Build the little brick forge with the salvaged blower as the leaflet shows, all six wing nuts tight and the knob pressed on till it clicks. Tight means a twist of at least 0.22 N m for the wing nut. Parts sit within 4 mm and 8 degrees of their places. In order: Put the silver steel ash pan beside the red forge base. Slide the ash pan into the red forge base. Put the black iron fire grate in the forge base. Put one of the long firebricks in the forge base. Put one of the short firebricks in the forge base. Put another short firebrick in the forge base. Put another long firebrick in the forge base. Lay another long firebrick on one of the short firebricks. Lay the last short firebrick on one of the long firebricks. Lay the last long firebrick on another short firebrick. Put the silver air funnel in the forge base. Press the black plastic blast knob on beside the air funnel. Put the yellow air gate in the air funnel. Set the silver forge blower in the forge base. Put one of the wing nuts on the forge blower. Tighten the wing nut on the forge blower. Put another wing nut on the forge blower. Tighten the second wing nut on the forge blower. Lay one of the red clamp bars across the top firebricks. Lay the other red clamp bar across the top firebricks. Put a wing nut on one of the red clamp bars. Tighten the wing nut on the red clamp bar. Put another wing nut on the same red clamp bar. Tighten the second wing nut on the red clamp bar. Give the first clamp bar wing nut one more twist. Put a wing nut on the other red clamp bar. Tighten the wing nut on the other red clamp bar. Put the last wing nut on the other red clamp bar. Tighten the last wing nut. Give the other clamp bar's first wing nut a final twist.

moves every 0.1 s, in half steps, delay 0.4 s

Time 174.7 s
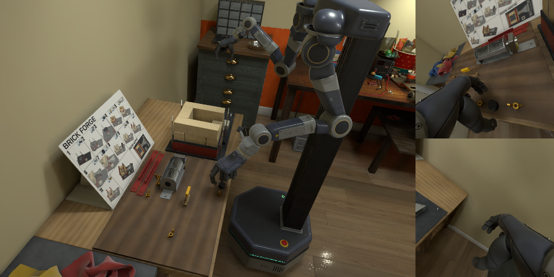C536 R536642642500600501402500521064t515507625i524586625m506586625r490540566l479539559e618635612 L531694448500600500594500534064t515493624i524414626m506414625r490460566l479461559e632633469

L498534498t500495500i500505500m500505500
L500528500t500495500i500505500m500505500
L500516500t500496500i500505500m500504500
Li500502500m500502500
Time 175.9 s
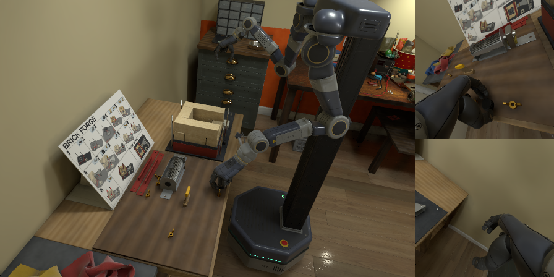C536 R536642642500600500402500521064t515507625i524586625m506586625r490540566l479539559e618635612 L530701448500600500594500534030t516473623i523429625m506428624r490460565l479461559e630635469

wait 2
Lt500494500i500504500m500505500
hold
Lt500494500i500505500m500505500
Lt500495500i500504500m500505500
Lt500496500i500504500m500505500
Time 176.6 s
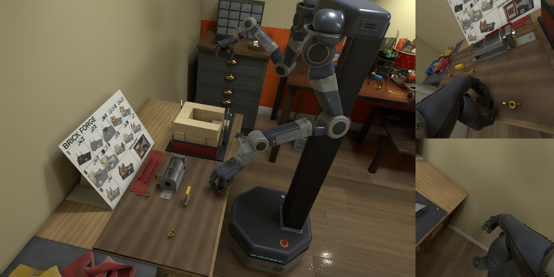C536 R536642642500600500402500521064t515507625i524586625m506586625r490540566l479539559e618635612 L530701448500600500594500534045t515483625i524423625m506423625r490460566l478461560e630635469

Lt499496500i500504500m500505500
Lt499496500i500504500m500505500
Lt500495500i500504500m500505500
Lt500495500i500504500m500505500
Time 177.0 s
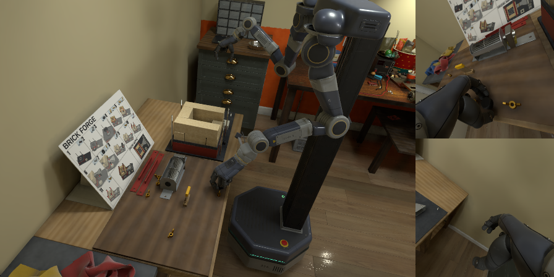C536 R536642642500600500402500521064t515507625i524586625m506586625r490540566l479539559e618635612 L530701448500600500594500534033t516476625i524428625m506429625r490460566l478461560e630635469

Lt500500499i500504501m500500499
Lt500495499i499501500m500503499
Lt501487496i499504498m500506497r500500498l501500498
Lt502479494i499507497m499510497r500500497
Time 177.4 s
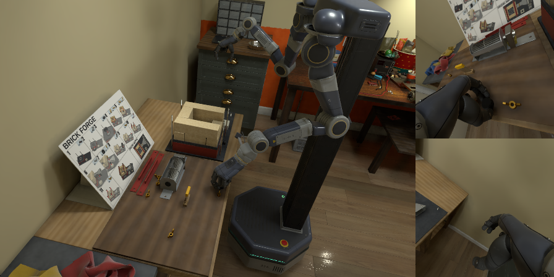C536 R536642642500600500402500521064t515507625i524586625m506586625r490540566l479539559e618635612 L530701448500600500594500534024t515472625i524433625m506434626r490460566l478461560e630635469

Lt501484495i499507498m499508497l501500497
Lr500500497
L502482500t501486496r500500497l501500498
L500448500l500500498
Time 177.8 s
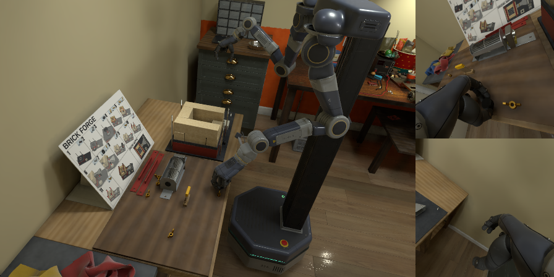C536 R536642642500600500402500521064t515507625i524586625m506586625r490540566l479539559e618635612 L530701448500600500594500534021t515471624i524434625m506435625r490460566l479461559e630635469

L494418500r500500497l500500498
L488400501
L482394505t501484495i499508498m500509497r500499497l500499498
L481392509t501482494i499509497m500510496l500499498
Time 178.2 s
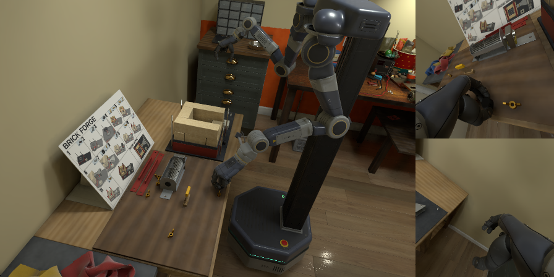C536 R536642642500600500402500521064t515507625i524586625m506586625r490540566l479539559e618635612 L530700448500600500594500534019t515469624i524434625m506436625r490460562l479461556e631634469

L479396519500502500500t501480493i499510497r500499498l500499498
L478402534500506500500m500510496r500499498l500499498
L478418554500512500500i498510497
L477442580500516498500r500499499l500499499
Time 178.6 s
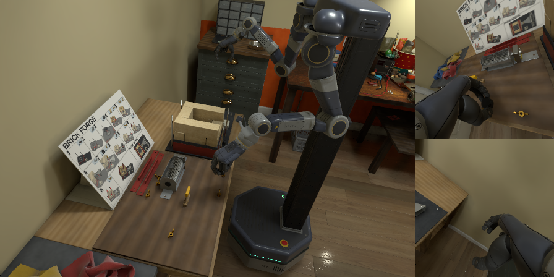C536 R536642642500600500402500521064t515507625i524586625m506586625r490540566l479539559e618635612 L527679448500600500594500534019t515470624i524434625m506436625r490460559l479460554e629635470

L480466596500520498500t501484495i498508498m500509497r499498499
L487482605502522500500t501486496m500508497
L495490609502522500500t501483495m500509497
L503494608500524500500t501481494i499510497m500510496
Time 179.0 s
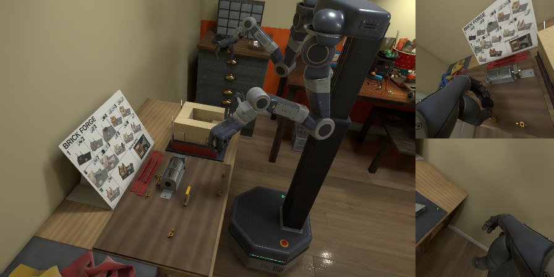C536 R536642642500600501402500521064t515507625i524586625m506586625r490540566l479539559e618635612 L522658456499600500596501529019t515469624i524435625m506436625r490459557l478459551e618640473

L509494608500524500500t501480494
L515492607502524500500
L521492605502524500500i498510497
L525492605500524500500
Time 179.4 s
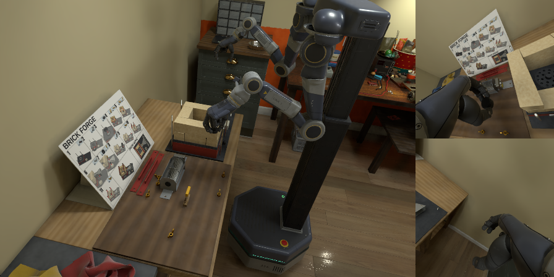C536 R536642642500600500402500521064t515507625i524586625m506586625r490540566l479539559e618635612 L519653479500600500599500514019t515469624i524434625m506436625r490457556l478458551e611641472

L529492604500524500500
L533492604502522500500
L533494602502522500500
L533492602502524500500
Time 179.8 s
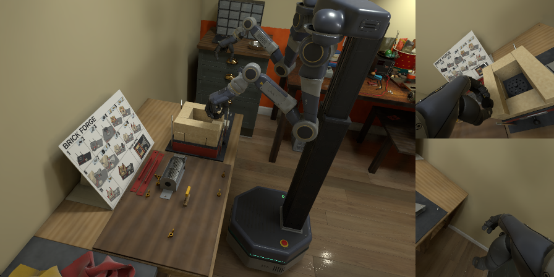C536 R536642642500600500402500521064t515507625i524586625m506586625r490540566l479539559e618635612 L522651503500600500600500495019t515469624i524435625m506436625r490457556l478458551e607642472

L535492602500524500500
L533494602500524500500t501483494
L530514594502522500500t502481494
L528544582502520500500t501484495i498509498m500509497
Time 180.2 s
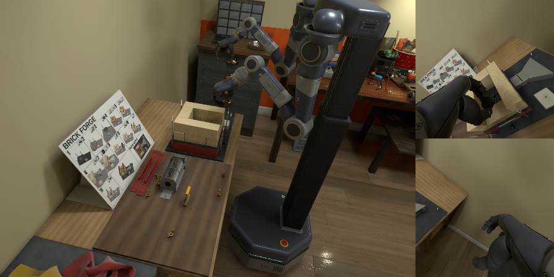C536 R536642642500600500402500521064t515507625i524586625m506586625r490540566l479539559e618635612 L528650527500600500598500478019t515469624i524435625m506436625r490457556l478458551e600643475

L522574559502514500500t501482494i498510497m500510496
L512594531502508500500t502481494i498511497
L507606510
L502610500
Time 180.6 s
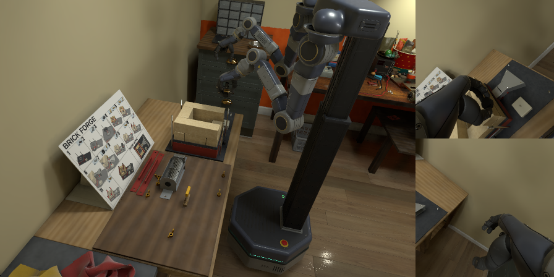C536 R536642643500600500402500521064t515507625i524586625m506586625r490540566l479539559e618635612 L535650549500600499592500461019t515469624i524435625m506436625r490457556l478458551e593642483

L500602496
L502588494
L502560494
L502526496
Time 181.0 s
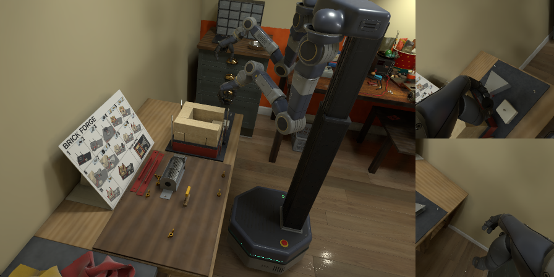C536 R536642642500600500402500521064t515507625i524586625m506586625r490540566l479539559e618635612 L538670559500600499589500454019t515469624i524435625m506436625r490457556l478458551e595643480

Lt501484495i499509497m500509497
Lt501487496i499508497m500507497
hold
Li499507498
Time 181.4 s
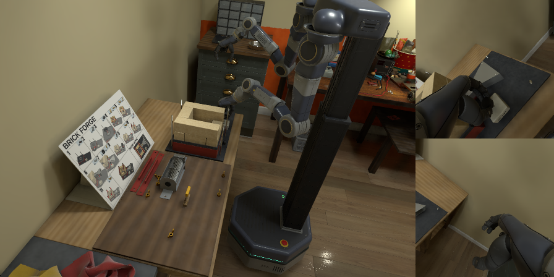C536 R536642642500600500402500521064t515507625i524586625m506586625r490540566l479539559e618635612 L538689559500600500589500454019t515469624i524435625m506436625r490457556l478458551e597643476

hold
L500502498
L500506498
L502508496
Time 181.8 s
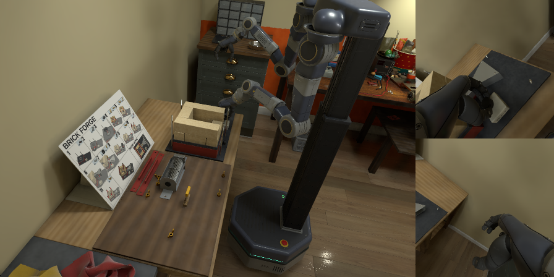C536 R536642642500600500402500521064t515507625i524586625m506586625r490540566l479539559e618635612 L538689559500600500589500454019t515470624i524435625m506436625r490457556l478458551e598643476

L502508496
L502508498
L502508498
L502508498
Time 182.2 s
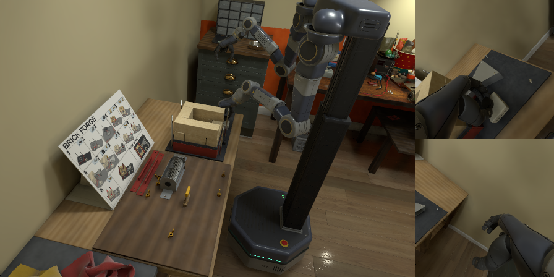C536 R536642642500600500402500521064t515507625i524586625m506586625r490540566l479539559e618635612 L538690559500600500589500454019t515470624i524435625m506436625r490457556l478458551e598643476

L502510498
L502508498
L502506498
L502506498
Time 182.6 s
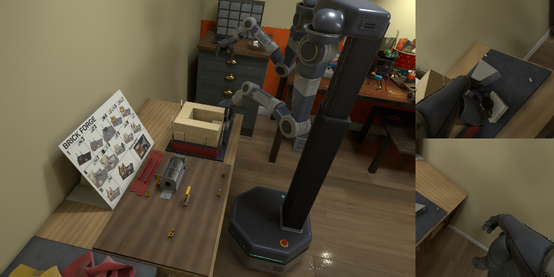C536 R536642642500600500402500521064t515507625i524586625m506586625r490540566l479539559e618635612 L538692558500600500589500455019t515470624i524435625m506436625r490457556l478458551e598643476

L502506498
hold
Lt502484495i498508497m500508497
Lt502482494i498509497m500509497
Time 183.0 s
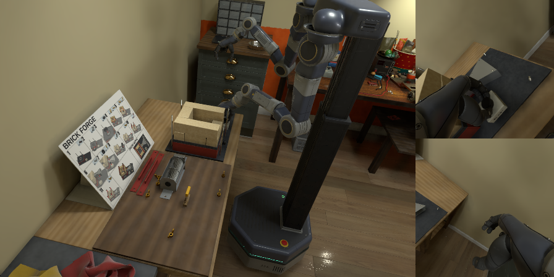C536 R536642642500600500402500521064t515507625i524586625m506586625r490540566l479539559e618635612 L538694558500600500589500455019t515470624i524435625m506436625r490457556l478458551e598643476

Lt502480493i498510497
hold
L502498498
L502494498
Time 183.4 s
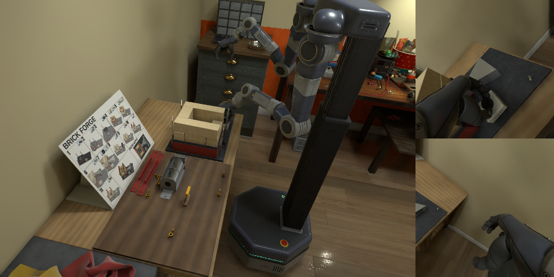C536 R536642642500600500402500521064t515507625i524586625m506586625r490540566l479539559e618635612 L538694558500600500589500455019t515470624i524435625m506436625r490457556l478458551e598643476

L502494498
hold
L502494498
hold
Lt502485496i499508498m500508497
Lt501495499i500503499m500503499
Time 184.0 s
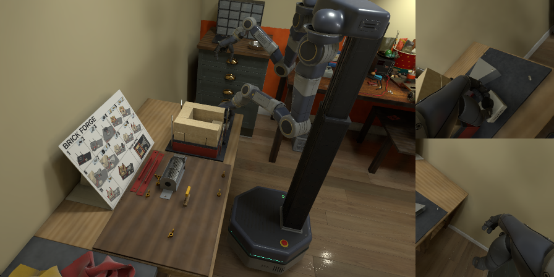C536 R536642643500600500402500521064t515507625i524586625m506586625r490540566l479539559e618635612 L538694558500600500589500455019t515469624i524435625m506436625r490457556l478458551e598643476

Lt500501500i500499500m500499500
Lt500502500i500498500m500498500
Lt500503500i499497500m500497500
Lt500503500i500496500m500496500
Lt500510499i500491500m500490499r500502504l501502504
Lt500508500i500494501m500492500r500501504l500501503
Lr500502507l501502506
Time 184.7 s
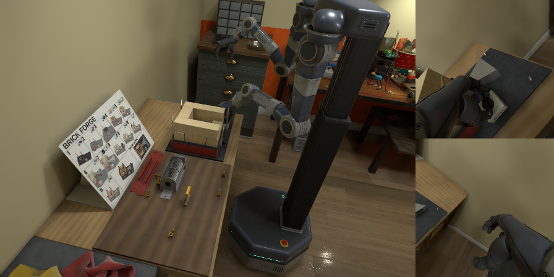C536 R536642642500600500402500521064t515507625i524586625m506586625r490540566l479539559e618635612 L538694558500600500589500455024t515472624i524433625m507434626r490457556l478458551e598643476

Ll500501503
Lr500500504l500500503
Lr500500502l500500502
Lr500500502
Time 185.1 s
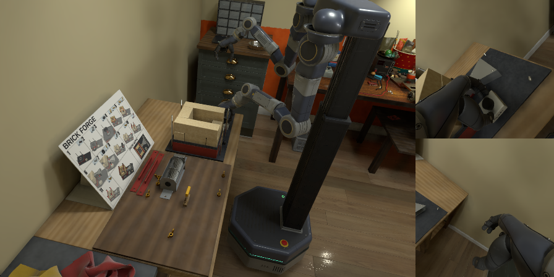C536 R536642642500600500402500521064t515507625i524586625m506586625r490540566l479539559e618635612 L538693558500600500589500455041t514481624i524425625m507425625r490459559l478460554e598643476

hold
Lr500500502l501500501
L500496498
L502482498
L502468498
L502464498
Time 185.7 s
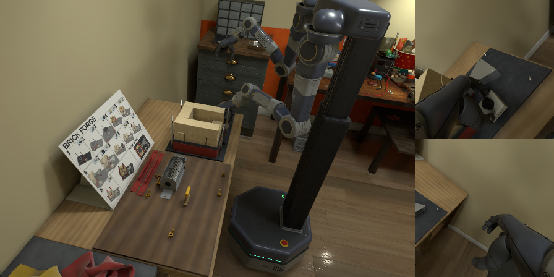C536 R536642642500600500402500521064t515507625i524586625m506586625r490540566l479539559e618635612 L538694558500600500589500455042t515482624i524425626m507424626r490459565l478461558e598643476

L500470498
L500482498
hold
hold
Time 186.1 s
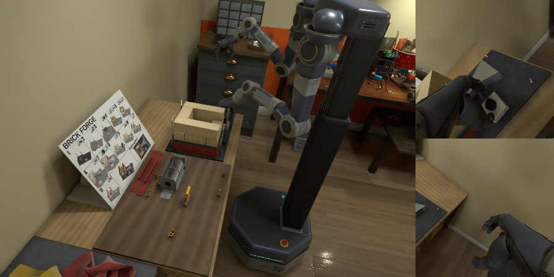C536 R536642642500600500402500521064t515507625i524586625m506586625r490540566l479539559e618635612 L538689558500600500589500455042t515482624i524425626m507424626r490459566l479461559e598643476

L502500498
hold
Lt500503501i499495501m499504498
Lt500513501i497485501m498518487
Lt500523500i495476499m499530468
Lt501526498i493476497m500525458
Lt501519497i494484497m501513464
